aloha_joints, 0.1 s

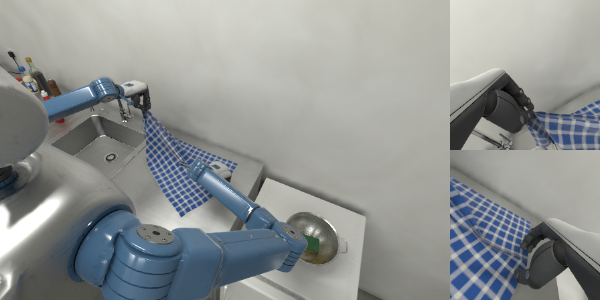R joints 45 33 -78 107 12 -82 86, 666 -79 105, 1 1 -100, 98 -20 1, 56, tips 21 28 176, 34 105 178, 9 105 178, -14 57 94, -30 55 85. L joints 31 59 -34 112 30 -57 45, 792 395 342, 30 0 -95, -95 -1 -30, 0, tips 20 -49 175, 33 -66 177, 5 -65 176, -15 -61 80, -31 -59 72. Torso joints 637. Camera -10 -437 1149, 63 29 -72, 45 -89 3
[0.549, 1.027, -0.600, 1.949, 0.526, -1.000, 0.781, 0.00, 0.020, -0.049, 0.175, 0.033, -0.066, 0.177, 0.005, -0.065, 0.176, -0.015, -0.061, 0.080, -0.031, -0.059, 0.072, 0.777, 0.569, -1.363, 1.861, 0.212, -1.438, 1.506, 0.41, 0.021, 0.028, 0.176, 0.034, 0.105, 0.178, 0.009, 0.105, 0.178, -0.014, 0.057, 0.094, -0.030, 0.055, 0.085, 0.637]

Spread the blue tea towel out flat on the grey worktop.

[0.551, 1.027, -0.600, 1.949, 0.528, -1.002, 0.780, 0.00, 0.025, -0.077, 0.165, 0.029, -0.053, 0.171, 0.007, -0.055, 0.169, -0.015, -0.061, 0.079, -0.030, -0.059, 0.072, 0.769, 0.558, -1.379, 1.844, 0.199, -1.442, 1.538, 0.41, 0.021, 0.028, 0.176, 0.034, 0.105, 0.178, 0.009, 0.105, 0.178, -0.014, 0.057, 0.094, -0.030, 0.056, 0.084, 0.635]
